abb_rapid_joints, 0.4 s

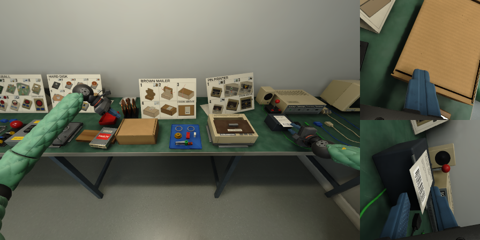R joints 74 93 -105 108 -42 -26 40, 704 -700 85, 97 -7 -25, 25 0 97, 30. L joints 33 53 -21 103 91 -90 -50, 751 380 144, 10 -57 -82, -99 -17 0, 0. Torso joints 718. Base. Head 0 40. Camera 145 -2 625, 76 0 -65, 0 -100 0
T_ROB_R: MoveAbsJ [73.9,92.8,-105.1,108.4,-42.3,-25.7,39.6], vmax, fine, tool0;
T_ROB_R: g_MoveTo 30.0;
T_ROB_L: MoveAbsJ [33.4,53.2,-21.1,102.9,90.8,-89.9,-49.7], vmax, fine, tool0;
T_ROB_L: g_MoveTo 0.0;
Set_torso [718.2];
Set_base [0.0,0.0,0.0];
Set_head [-0.1,40.0];

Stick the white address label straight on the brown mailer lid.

T_ROB_R: MoveAbsJ [73.7,91.0,-104.4,106.5,-41.3,-25.4,39.1], vmax, fine, tool0;
T_ROB_L: g_MoveTo 0.1;
Set_base [0.1,0.0,0.0];
